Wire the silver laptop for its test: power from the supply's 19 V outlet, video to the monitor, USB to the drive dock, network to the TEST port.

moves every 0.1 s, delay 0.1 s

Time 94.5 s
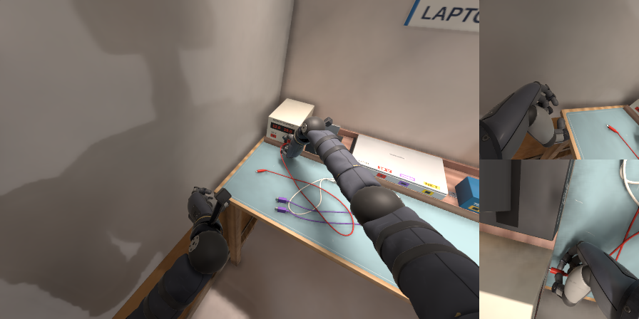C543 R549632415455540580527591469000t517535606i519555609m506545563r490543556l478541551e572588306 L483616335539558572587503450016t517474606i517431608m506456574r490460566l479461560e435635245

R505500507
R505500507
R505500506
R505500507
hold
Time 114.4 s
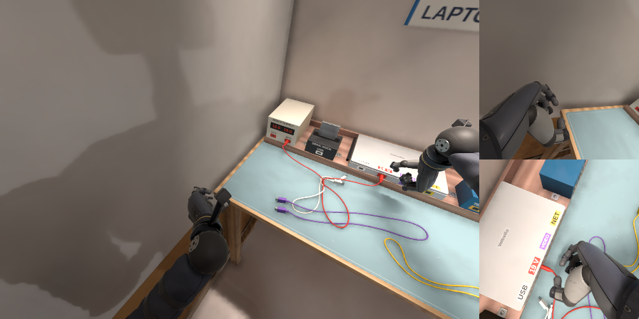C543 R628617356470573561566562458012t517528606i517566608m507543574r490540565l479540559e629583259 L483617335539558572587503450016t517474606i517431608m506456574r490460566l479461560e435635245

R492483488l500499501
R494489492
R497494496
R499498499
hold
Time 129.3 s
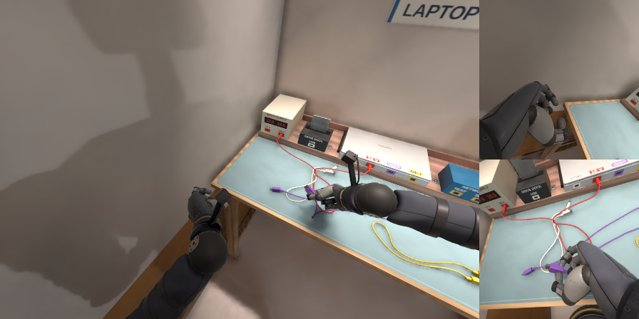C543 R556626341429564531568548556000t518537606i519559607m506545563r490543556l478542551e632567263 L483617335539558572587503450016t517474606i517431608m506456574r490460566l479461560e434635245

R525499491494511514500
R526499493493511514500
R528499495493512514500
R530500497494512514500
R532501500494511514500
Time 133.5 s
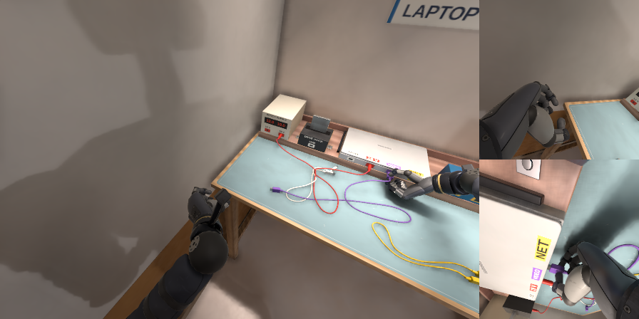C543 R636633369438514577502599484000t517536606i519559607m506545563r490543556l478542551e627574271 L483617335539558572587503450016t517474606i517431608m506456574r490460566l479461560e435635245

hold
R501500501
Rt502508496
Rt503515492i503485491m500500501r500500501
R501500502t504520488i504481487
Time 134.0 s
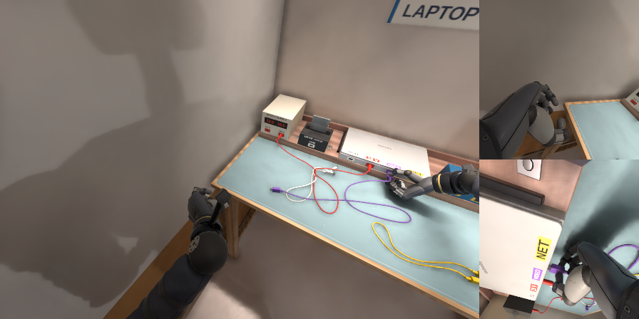C543 R636633369438514577502599484000t517537606i519559607m506545563r490543556l478542551e627574271 L483617335539558572587503450016t517474606i517431608m506456574r490460566l479461560e435635245

R502500503
R502500503t505521487i505480486m500501499
R503500504r500500499
R504500505
R505499506
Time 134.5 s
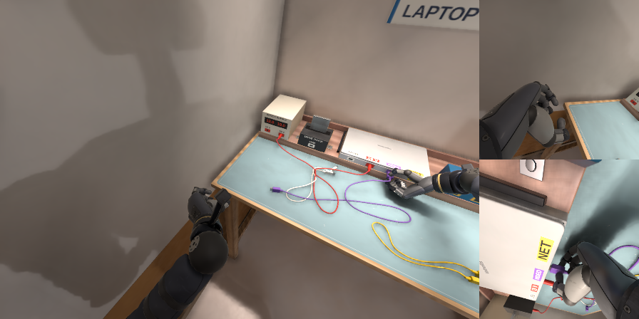C543 R637634370437514577502599484000t516537606i518559608m506545563r490543556l478542551e626575273 L484617335539558572587503450016t517474606i517431608m506456574r490460566l479461560e435635245

R505499506
R505499506
R505499506
R505499506
hold
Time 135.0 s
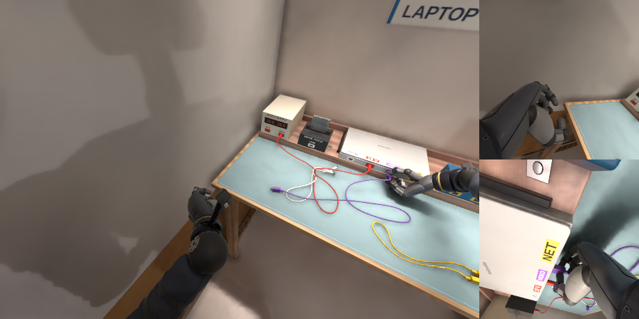C543 R638633372437514576502599484000t515537606i518559608m506545563r490543556l478542551e624576276 L484617335539558572587503450016t517474606i517431608m506456574r490460566l479461560e435635245

hold
R503500503500500500500t506518489i504481487
R501501501t503509496i502491495
Rt500499500i500501500
Rt500498500
Rt500496501i499504500
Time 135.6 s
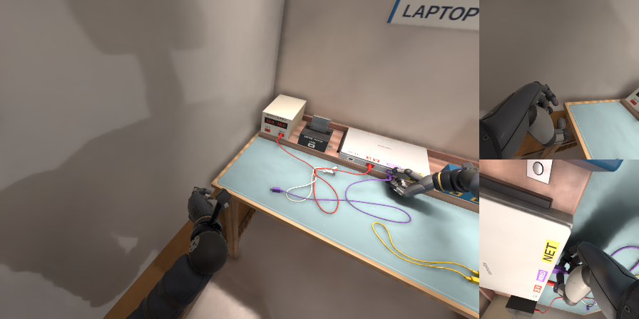C543 R638633371437514577502599484000t514537606i519559608m506545563r490543556l478542551e624575276 L483617335539558572587503450016t517474606i517431608m506456574r490460566l479461560e435635245

R500500500t500496500i499505500
R502500497t501494500i499507500m500499504r500498502l500499501
R506500494500499500500t502495500i499507500m500499506r500498506l501498505
R510498489i499506500m500500506r500500505l500499504
R512494485t502498500i499505500m500500506r500499503l500499503
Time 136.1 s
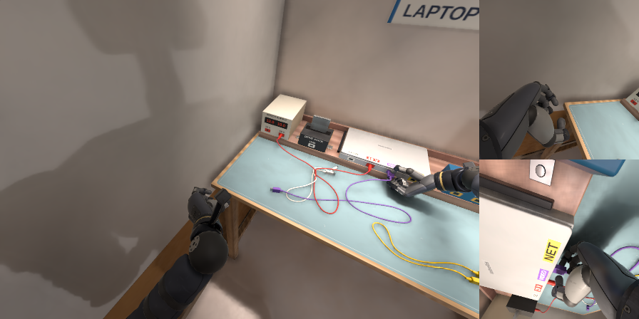C543 R639633371437514576502599484009t515530606i518564607m506544566r490541558l478540553e624575275 L483617335539558572587503450016t517474606i517431608m506456574r490460566l479461560e435635245

R510486482i500504500m500499505r500500502l500500502
R503478481i500499500m500499504r500500502
R495471478r500500502l500500502
R489467475i500497500r500500502
R486465474r500500502l500500502
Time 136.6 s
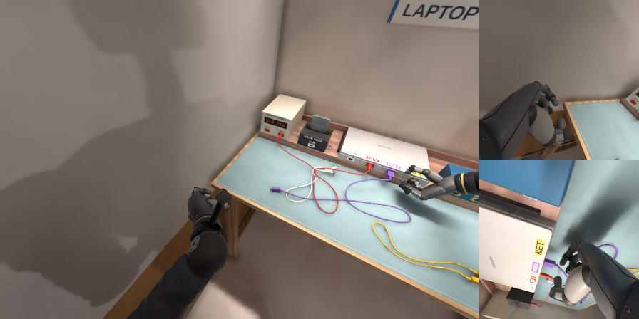C544 R641624361437514576502599484013t517528606i517567608m506544574r490541563l478540557e632568262 L483617335539558572587503450016t517474606i517431608m506456574r490460566l479461560e434635245

R485467474r500500502
R486471477l501500501
R488475481r500499501
R491482486l501499501
R494488491
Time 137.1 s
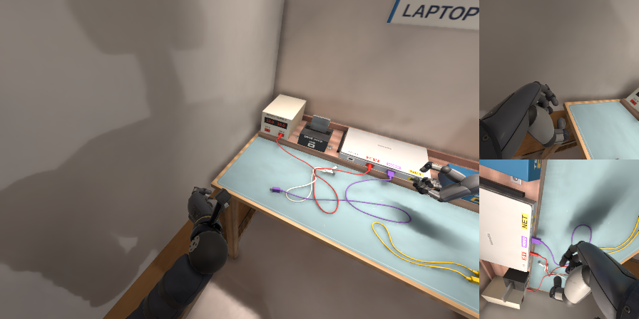C543 R634608349437514576502599484012t517528606i517566608m506544574r490541566l479540559e639557242 L483617335539558572587503450016t517474606i517431608m506456574r490460566l479461560e434635245

R497493496
hold
R500500500
hold
hold
B499500496
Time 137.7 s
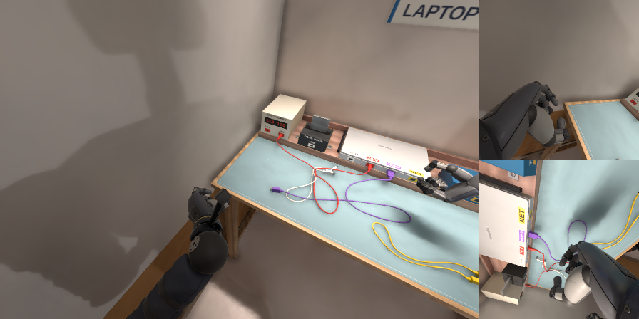C544 R633605346437514576502599484012t517528606i517566608m506544574r490540566l479539560e639556238 L483617335539558572587503450016t517474606i517431608m506456574r490460566l479461560e434635245

B498500489
B497500480
B497500472
R501500498 B495500465
L501500500 B494500458
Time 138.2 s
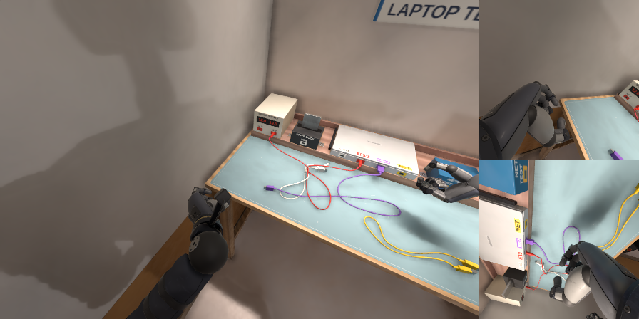C543 R633605346437514576502599484012t517528606i517566608m506544574r490540566l479539560e639556238 L483617335539558572587503450016t517474606i517431608m506456574r490460566l479461560e434635245

R501499498 B493500451
B492500444
B491501439
B491501434
B490501429
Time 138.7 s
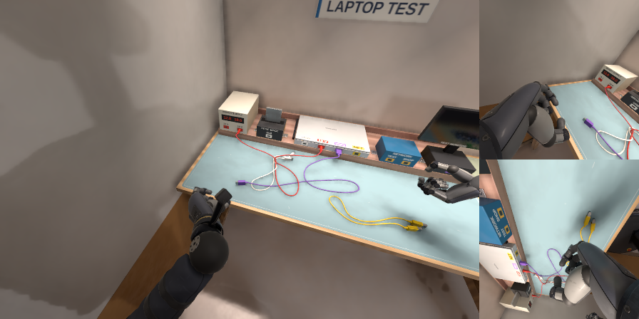C544 R633605346437514576502599484012t517528606i517566608m506544574r490540566l479539560e639556238 L484617335539558572587503450016t517474606i517431608m506456574r490460566l479461560e435635244

R500500500 L500500500 B489501425
R500500499500501500500 B489501421
B489501419
B488501417
L500500500 B488501416
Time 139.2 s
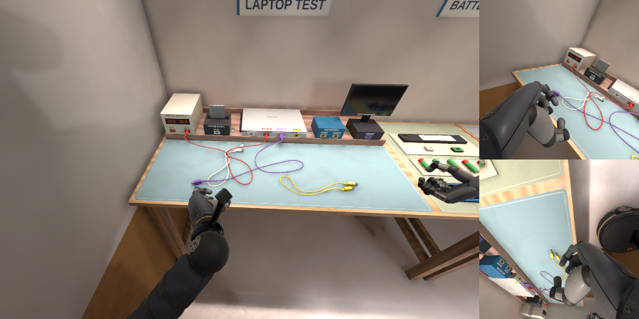C543 R633605346437514577502599484012t517528606i517566608m506544574r490540566l479539560e639556237 L484617335539558572587503450016t517474606i517431608m506456574r490460566l479461560e435635245

R500499499 B488501415
B488501416
B488501417
B489501419
B489501422
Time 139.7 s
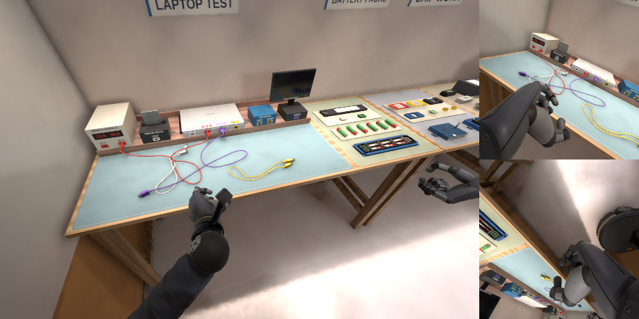C543 R633605346437514577502599484012t517528606i517566608m506544574r490540566l479539560e639556237 L484617335539558572587503450016t517474606i517431608m506456574r490460566l479461560e435635245

B489501425
B490501429
R499500500 B491501434
R499500501 L499500500 B492501440
B492501446
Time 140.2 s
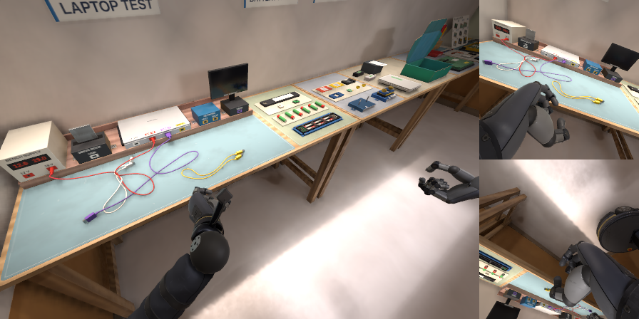C543 R633605346437514577502599484012t517528606i517566608m506544574r490540566l479539560e639556238 L484617335539558572587503450016t517474606i517431608m506456574r490460566l479461560e435635245

R499499501 B493501452
B494501459
R498500501 L499500500 B496501467
B497501475
B498501482
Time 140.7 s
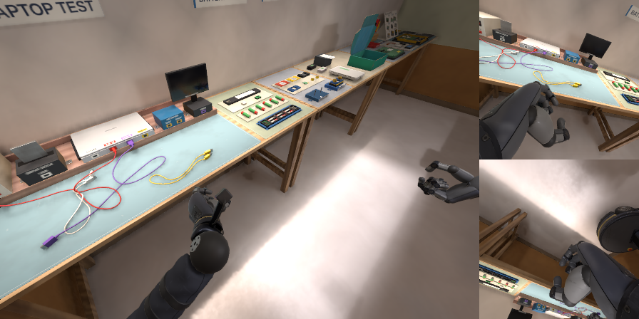C543 R633605346437514577502599484012t517528606i517566608m506544574r490540566l479539560e639556238 L484617335539558572587503450016t517474606i517431608m506456574r490460566l479461560e435635245

R499500501500499500500 L499500500 B498501489
B501501498
L499500500 B505501508
B512501518
B519501527
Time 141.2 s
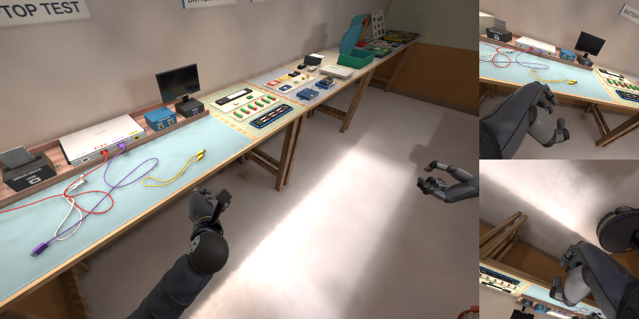C543 R633605346436513576502599484012t517528606i517566608m506544574r490540566l479539560e639556239 L483617335539558572587503450016t517474606i517431608m506456574r490460566l479461560e434635245

R498501504 L498501502 B526501535
B531501543
B536502551
R499499501 B540502560
B544503566
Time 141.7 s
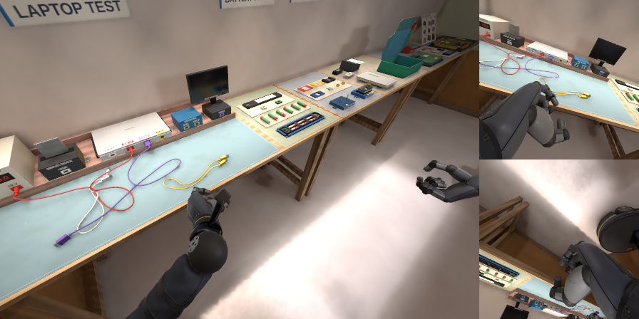C543 R632605347436513576502599484012t517528606i517566608m506544574r490540566l479539560e639556239 L483617335539558572587503450016t517474606i517431608m506456574r490460566l479461560e434635245

R498500502 B548503572
B550504576
B551504578
L498500500 B552504579
B552504578
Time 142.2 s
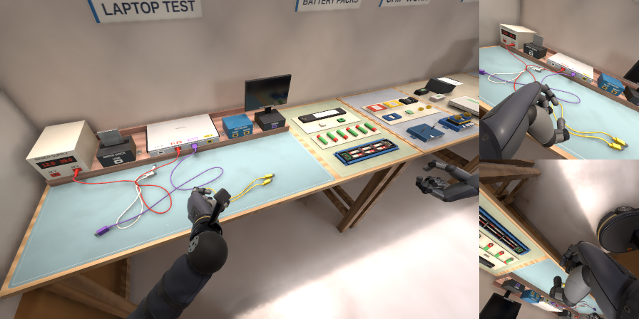C544 R632605347436514576502599484012t517528606i517566608m506544574r490540566l479539560e639556238 L483617334539558572587503450016t517474606i517431608m506456574r490460566l479461560e434635244

B550504577
B548504574
B546503569
B542503563
B538502556
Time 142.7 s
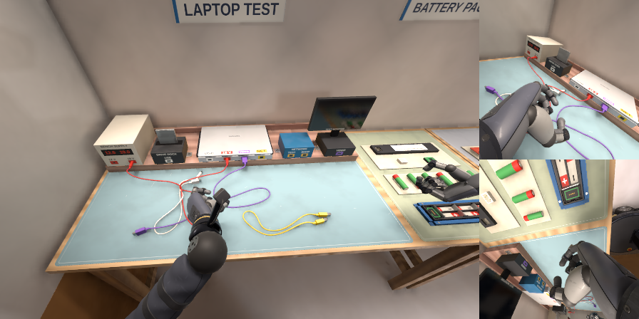C544 R632605347436514576502599484012t517528606i517566608m506544574r490540566l479539560e639556238 L483617334539558572587503450016t517474606i517431608m506456574r490460566l479461560e434635244

R500499498 B533502549
B527501540
L501499498 B520501530
R501499497 L501499498 B514501520
B508501512
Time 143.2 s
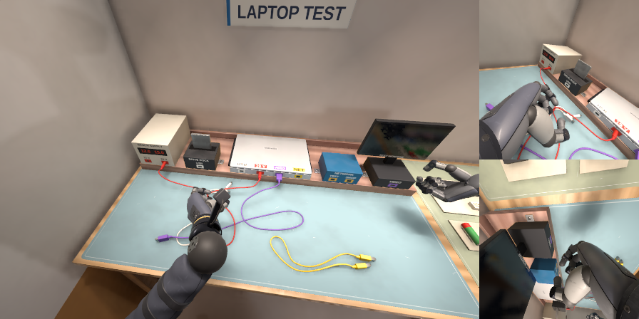C544 R632605346436514576502599484012t517528606i517566608m506544574r490540566l479539560e639556238 L483617334539558571587503450016t517474606i517431608m506456574r490460566l479461560e434635243

R501499497 L501499499
hold
hold
hold
hold
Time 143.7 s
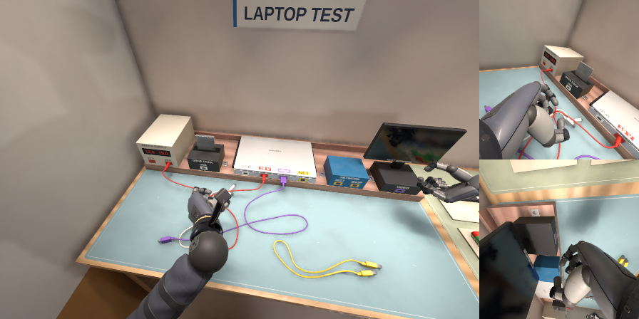C543 R633605346437514576502599484012t517528606i517566608m506544574r490540566l479539560e639556238 L483617335539558572587503450016t517474606i517431608m506456574r490460566l479461560e434635245

hold
hold
hold
hold
hold
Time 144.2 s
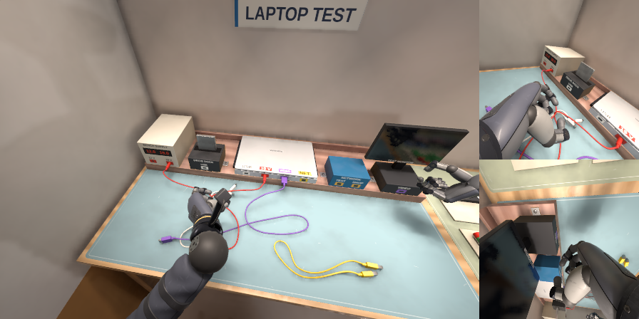C543 R633605346437514576502599484012t517528606i517566608m506544574r490540566l479539560e639556238 L483617335539558572587503450016t517474606i517431608m506456574r490460566l479461560e435635245

R494501499501498499500 L495498502e495499506 B500500500
R487501498503496497500 L490496505499500501500e489497511
R479502496504494495500 L482493508497500501500e488496513
R472503495506492494500 L476490511496500501500e488495513
R464505494507490493500 L468488515495500502500e485494516
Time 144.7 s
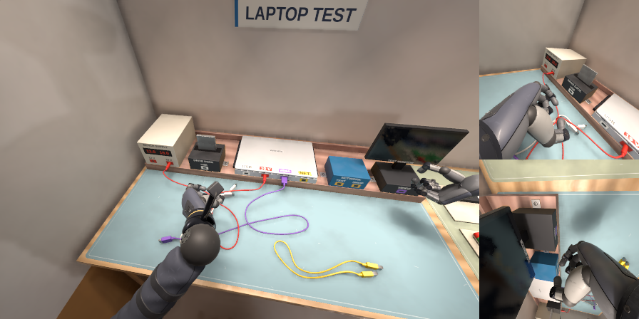C543 R626605345432514572508599489012t517528606i517566608m506544574r490540566l479539560e639555236 L478615337539560570587503450016t517474606i517431608m506456574r490460566l479461560e431634248

R459505494508488492500 L462486518495500503500e482493519
R456505494509487491500 L458485519494500503500e480491521
R455505493509487490500 L457484520494500503500e479489522
R455505493509487490500 L456484521494500503500e479487522
R454505493509486491500 L455485521494500503500e478485521
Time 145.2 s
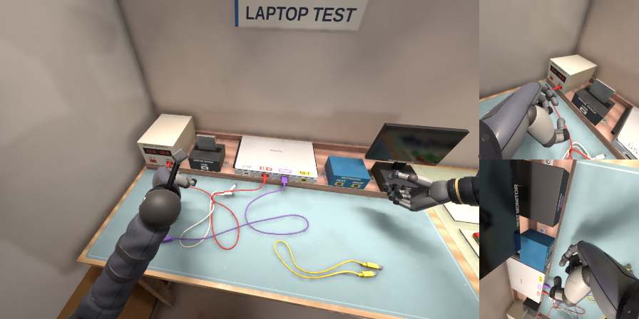C544 R603608341420515558524597508012t517528606i517566608m506544574r490540566l479539560e639554233 L457607347536569563586502450016t517474606i517431608m506456574r490460566l479461560e421630258

R454505493509486491500 L455486521494500504500e478484520
R454505493509487490500 L455486522494500504500e479483519
R454505493509487490500 L457487521494499503500e475479518
R453504493509486491500 L460489519494499503500e474478515
R453505493509486491500 L465491516495500503500
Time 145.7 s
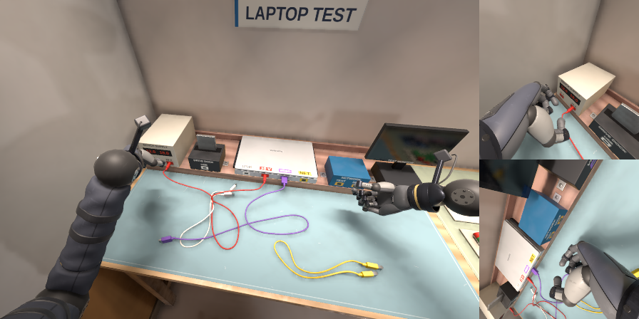C543 R578611337411522540536588531012t517528606i517566608m506544574r490540566l479539560e639556236 L433601358531577555586501450016t517474606i517431608m506456574r490460566l479461560e409621268

R454505493509487490500 L472492513496500502500
R454505493509487490500 L480494509
R453505493509487491500 L487496506498500501500
R452505493509487491500 L493499503
R452504493510487490500
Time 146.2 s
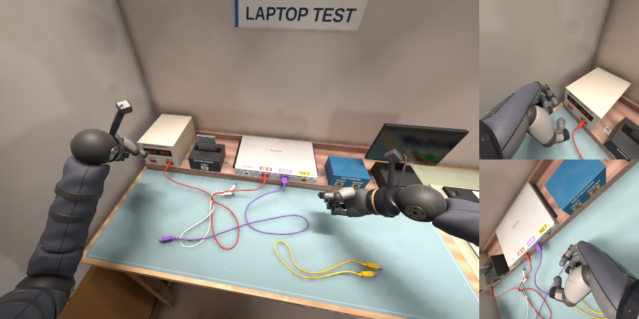C543 R553614332408533522539574555012t517528606i517566608m506544574r490540566l479539560e638561246 L422598363529582550586500449016t517474606i517431608m506456574r490460566l479461560e402614273

R453504493510486490500
R452504493509486490500
R452505492509487490500e483517537
R451505493509487490500
R451504493510487491500
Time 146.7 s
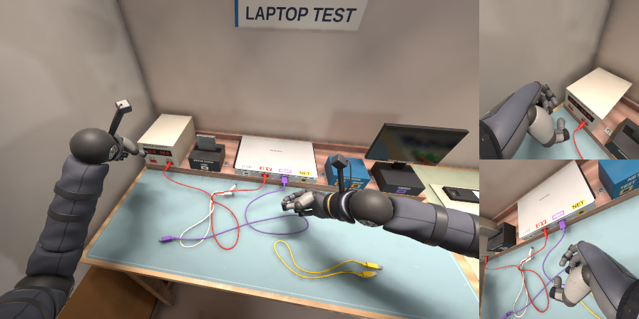C543 R527617327412547506535556575012t517528606i517566608m506544574r490540566l479539560e631571264 L421598363529582550586500449016t517474606i517431608m506456574r490460566l479461560e402614273

R451504492509487491500
R450505491509487490500
R450505492509487490500e461514541
R449505492510487490500e458512539
R449505492510487490500e454509537
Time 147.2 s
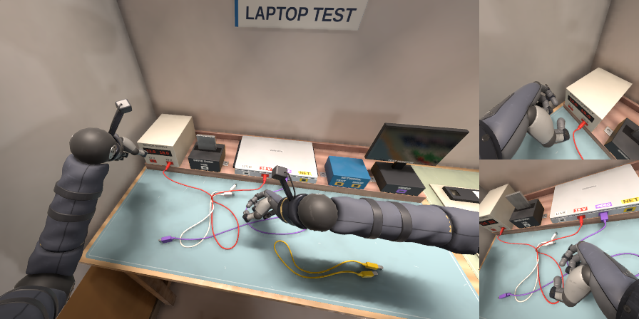C544 R501620323422562495522536590012t517528606i517566608m506544574r490540566l479539560e614580285 L421598363529582550586500449016t517474606i517431608m506456574r490460566l479461560e402614273

R449505491509487491500
R450506491509486491500
R451507491509486490500
R451508492509487490500
R452510492509487491500
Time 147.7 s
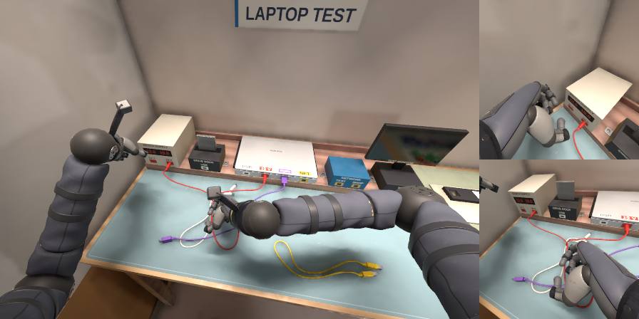C544 R475625318436576489503517598012t517528606i517566608m506544574r490540566l479539560e588584302 L421598363529582550586500449016t517474606i517431608m506456574r490460566l479461560e402614273

R455512492509488491500
R462513493508489492500 L500499500
R468513493507490493500
R475514495506491494500
R482514496505493495500
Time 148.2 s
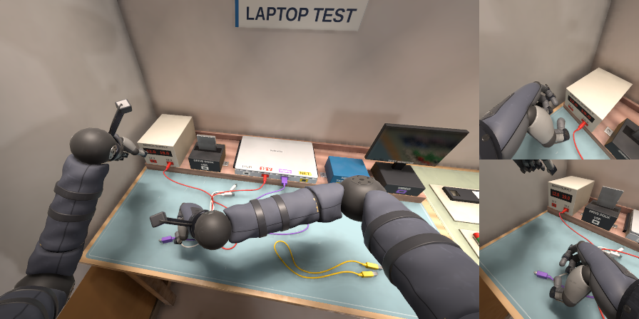C544 R454632314451586489484504599012t517528606i517566608m506544574r490540566l479539560e563584309 L421598363529582550586500449016t517474606i517431608m506456574r490460566l479461560e402614273

R489513498504496497500
R494511498502497498500
hold
R500502500
hold
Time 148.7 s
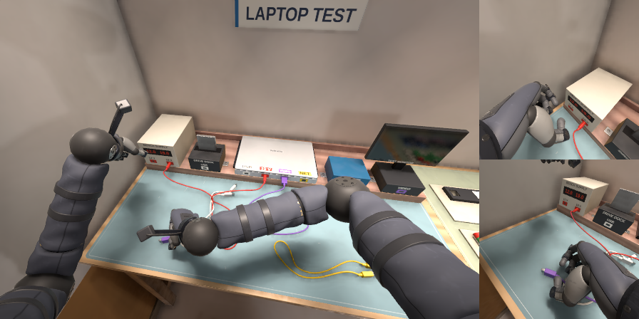C543 R450637313456589489477500597012t517528606i517566608m506544574r490540566l479539560e556584309 L421598363529582550586500449016t517474606i517431608m506456574r490460566l479461560e402614273

hold
R498503499
R495506498
R493510498
R493513498
R495513499
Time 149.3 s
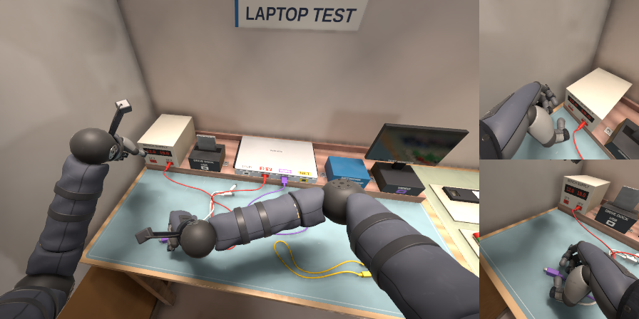C543 R448640313456589489478500597012t517528606i517566608m506544574r490540566l479539560e554586308 L421598363529582550586500449016t517474606i517431608m506456574r490460566l479461560e402614273

R497511499
R499509500
R500506499
R500503500
R500501500
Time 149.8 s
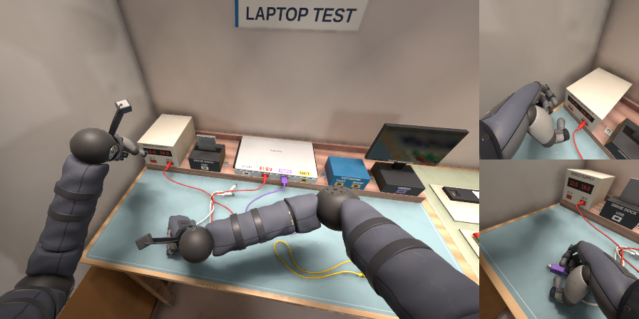C544 R447645312456589490477500597012t517528606i517566608m506544574r490540566l479539560e552589306 L421598363529582550586500449016t517474606i517431608m506456574r490460566l479461560e402614273

hold
Rm500500501
Rt501504500i501496500
Ri501495500
Rt500504500i500495500
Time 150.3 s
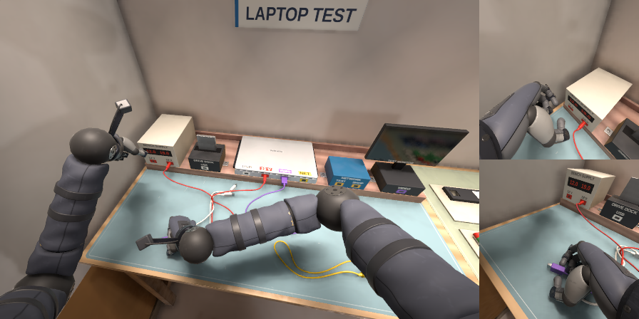C543 R446646312456589490477500597011t517529606i518565608m506543574r490540566l479539560e552589306 L421598363529582550586500449016t517474606i517431608m506456574r490460566l479461560e402614273

Ri500495500
Rt500502500i500495500
Rt500502500i501495500
Rt500503500i500501500
Rt500502500
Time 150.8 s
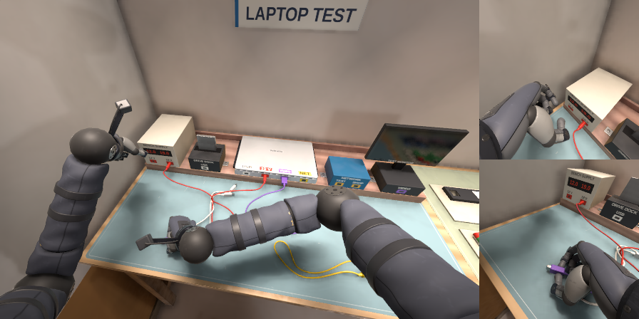C544 R447646312456589489477500597002t517534606i518558608m506543574r490540566l479539560e552589306 L421598363529582550586500449016t517474606i517431608m506456574r490460566l479461560e402614273

Rt501502499i501496498m500500499l500500499
Rt501505497i502491496m500500497r500500497l500500498
Rt501507496i502489495l501500497
R500497500t500508496i501490495m500500497r500500497
R500493500m500500497r500500497l501500497
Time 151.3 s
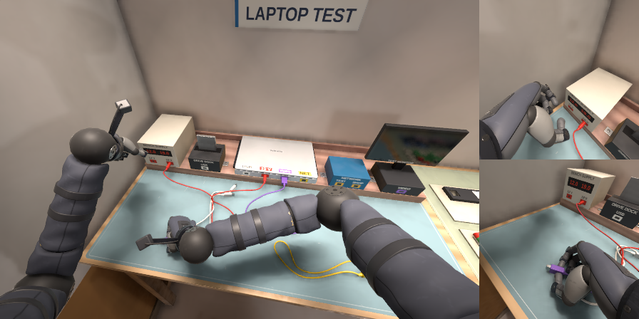C544 R447646312456589489477500597000t518535606i520557608m506544572r490540564l479539558e552589306 L421598363529582550586500449016t517474606i517431608m506456574r490460566l479461560e402614273

R500487500m500500497r500500497
R501483500m500500497r500500497l500500498
R500479500m500500497r500500497l500500498
R500479500
R500483500m500500497r499501498l500501498
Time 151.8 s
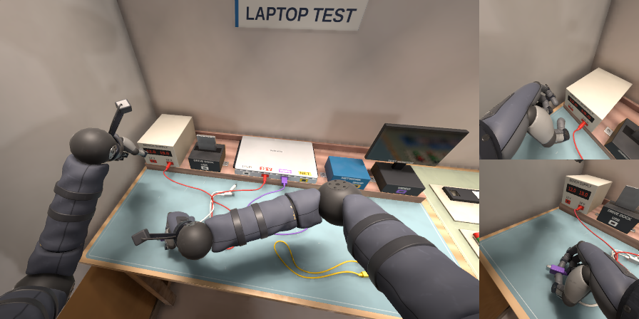C544 R447639312456589490478500597000t517535606i518556608m506544567r491540560l479539554e553586308 L421598363529582550586500449016t517474606i517431608m506456574r490460566l479461560e402614273

R500488500
hold
R500498500m500501498r500501499l500501499
hold
hold
Rt501509496r500501499l500501499
